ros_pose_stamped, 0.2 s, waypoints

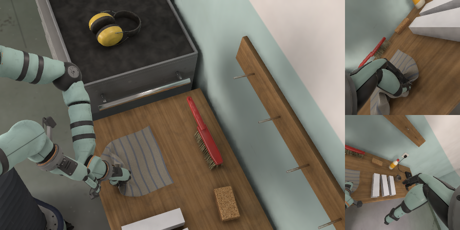R 461 80 1214, 0 0 -100, 100 0 0, 81, tips 13 -10 103, 18 89 104, 3 90 105. L 488 236 841, -1 0 -100, -79 -62 1, 0, tips 12 -25 104, 16 -36 103, 5 -35 103. Camera 760 -220 2244, -13 48 -87, 92 38 7
right_pose: {position: {x: 0.4608, y: 0.0799, z: 1.2140}, orientation: {x: -0.706, y: -0.708, z: 0.001, w: 0.001}}
right_gripper: {position: 0.0806}
right_thumb: {thumb_x: 0.0126, thumb_y: -0.0103, thumb_z: 0.1033}
right_index: {index_x: 0.0178, index_y: 0.0890, index_z: 0.1043}
right_middle: {middle_x: 0.0034, middle_y: 0.0896, middle_z: 0.1053}
left_pose: {position: {x: 0.4882, y: 0.2358, z: 0.8411}, orientation: {x: 0.900, y: -0.436, z: -0.003, w: 0.003}}
left_gripper: {position: 0.0000}
left_thumb: {thumb_x: 0.0118, thumb_y: -0.0248, thumb_z: 0.1036}
left_index: {index_x: 0.0164, index_y: -0.0355, index_z: 0.1030}
left_middle: {middle_x: 0.0046, middle_y: -0.0349, middle_z: 0.1034}

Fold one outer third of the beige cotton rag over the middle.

right_pose: {position: {x: 0.4603, y: 0.0798, z: 1.2142}, orientation: {x: -0.707, y: -0.707, z: 0.001, w: 0.000}}
left_pose: {position: {x: 0.5316, y: 0.2470, z: 0.8568}, orientation: {x: 0.871, y: -0.481, z: -0.053, w: 0.090}}
left_gripper: {position: 0.0003}
left_thumb: {thumb_x: 0.0144, thumb_y: -0.0382, thumb_z: 0.1002}
left_index: {index_x: 0.0163, index_y: -0.0273, index_z: 0.0990}
left_middle: {middle_x: 0.0044, middle_y: -0.0322, middle_z: 0.1018}
